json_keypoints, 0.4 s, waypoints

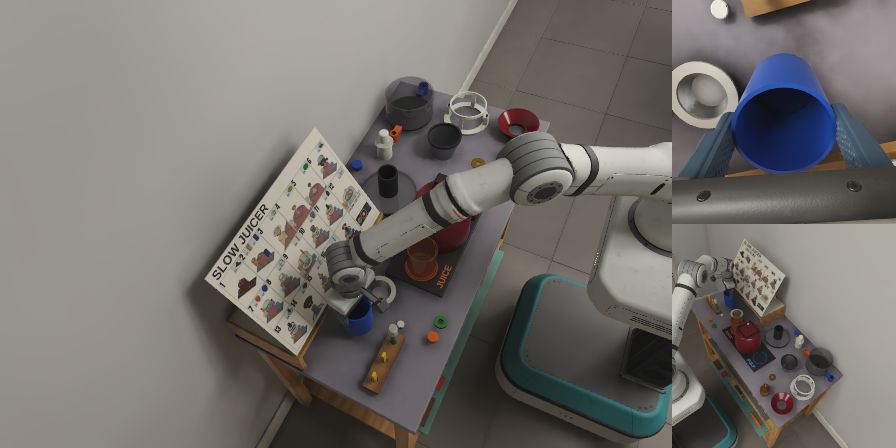R 620 419 119, 0 0 -100, 20 98 0, 72. Camera 349 774 1177, 33 -43 -84, -89 -45 -12
{"arm": {"points": [619.6, 418.8, 239.2, 610.6, 373.8, 119.1, 628.8, 464.2, 119.3]}}

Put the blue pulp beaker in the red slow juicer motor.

{"arm": {"points": [596.6, 305.5, 363.1, 599.3, 261.9, 243.1, 594.2, 349.3, 243.1]}}
